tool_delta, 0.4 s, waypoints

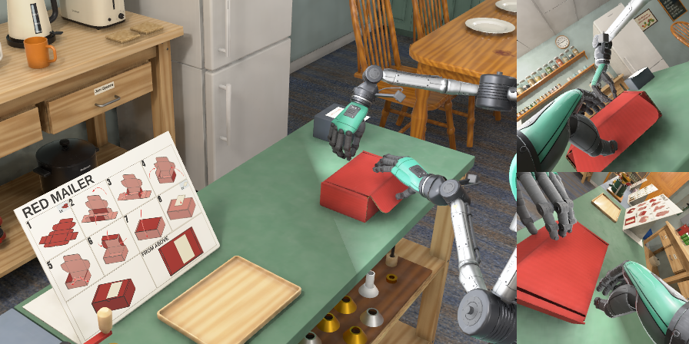R 263 906 1657, 1 100 0, -67 1 -74, 10, tips 15 34 125, 21 59 125, 4 59 125, -12 60 122, -28 62 110. L 356 905 1510, -38 74 56, 41 68 -61, 66, tips 15 -7 125, 21 -88 125, 4 -88 125, -12 -88 122, -28 -90 109. Base. Camera 1805, 1 50 86, 100 -1 0

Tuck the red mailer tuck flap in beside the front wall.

R505510531500499500499t500500500i500500500r500500500l500501500 L503499505503499499501t501502500m500500500r500500500l500501500 B500500500
